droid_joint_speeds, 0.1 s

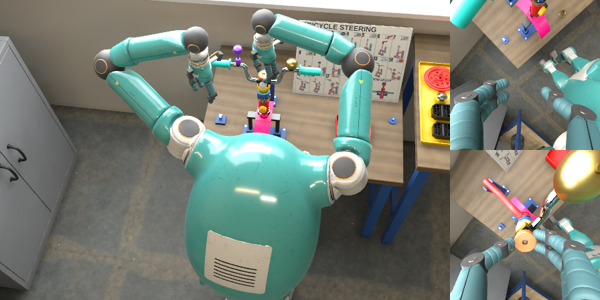R joints 132 28 -66 85 105 -102 -144, 435 91 378, 0 0 -100, -60 -80 0, 27, tips 0 -23 145, 12 21 146, -12 21 146. L joints 113 94 -34 137 -45 109 -45, 283 244 421, 0 0 -100, -61 -79 0, 52, tips 0 35 146, 12 -34 146, -12 -34 146. Torso joints 367. Base. Camera -630 -194 1704, 48 21 -85, 29 -95 -7

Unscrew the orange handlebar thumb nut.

[-0.02, 0.01, 0.02, 0.01, -0.01, 0.01, -0.08, 0.76, 0.000, -0.017, 0.001, 0.000, 0.015, 0.002, 0.000, 0.014, 0.001, 0.01, -0.02, -0.01, 0.00, 0.00, 0.01, 0.02, 0.58, 0.000, 0.000, 0.000, 0.000, 0.000, 0.000, 0.000, 0.000, 0.000, 0.000, 0.000, 0.000, 0.00]
